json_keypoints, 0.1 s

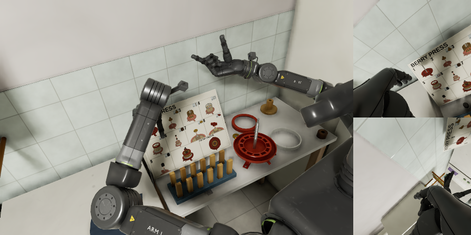R 556 -100 544, 28 49 82, 57 61 -56, 72, tips 15 -12 123, 15 105 124, 6 44 74, -10 40 66, -21 39 60. L 552 151 336, 0 0 -100, -100 0 0, 96, tips 15 12 123, 21 -106 124, 4 -106 125, -13 -107 122, -28 -104 102. Base. Camera -66 387 883, 69 -37 -62, -54 -83 -10
{"right": {"points": [522.4, -159.6, 445.6, 529.9, -128.1, 570.0, 582.1, -72.4, 518.8], "thumb": [15.1, -12.3, 123.0], "index": [15.5, 105.5, 123.8], "middle": [5.7, 43.7, 74.5], "ring": [-10.0, 40.4, 65.9], "little": [-21.4, 39.3, 59.7]}, "left": {"points": [552.3, 151.1, 456.3, 493.9, 151.0, 336.5, 609.9, 151.1, 336.2], "thumb": [15.0, 12.0, 123.1], "index": [21.1, -105.6, 124.2], "middle": [4.0, -106.2, 125.3], "ring": [-12.6, -106.9, 121.5], "little": [-28.2, -104.3, 102.2]}, "base": [0.0, 0.0, 0.000]}

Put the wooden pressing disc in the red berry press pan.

{"right": {"points": [530.8, -188.5, 437.6, 579.7, -235.8, 546.5, 619.2, -156.1, 524.9], "thumb": [14.9, -12.0, 123.1], "index": [15.7, 105.6, 124.2], "middle": [5.7, 43.7, 74.4], "ring": [-10.6, 40.0, 66.6], "little": [-21.2, 39.4, 59.7]}, "left": {"points": [551.9, 151.0, 456.9, 493.7, 151.0, 337.0, 609.7, 151.1, 336.8]}, "base": [-0.1, -0.1, 0.000]}
